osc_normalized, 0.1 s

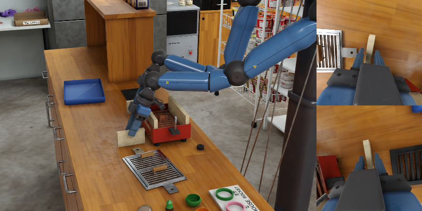R 515 -412 60, 45 -6 -89, -14 -99 0, 32. L 665 -138 62, 42 -6 -90, -13 -99 1, 32. Base. Camera 1221 1281 839, -39 -83 -40, -90 43 0

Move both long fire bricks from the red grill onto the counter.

[0.001, 0.000, 0.046, 0.000, 0.000, 0.000, 0.32, -0.010, -0.001, 0.077, 0.014, 0.016, -0.042, 0.31, 0.000, 0.000, 0.000]
